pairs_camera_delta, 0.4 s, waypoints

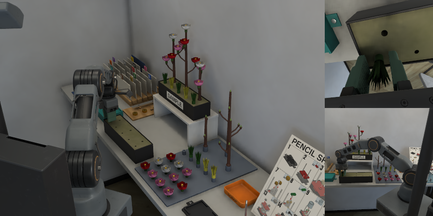R -234 38 1877, 3 87 49, 52 40 -76, 32. Camera 1816, -3 -88 -48

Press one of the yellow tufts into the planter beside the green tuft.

position x=-1 y=-7 z=-4 rotation rx=+0.0 ry=+0.0 rz=-0.1 grip=+9
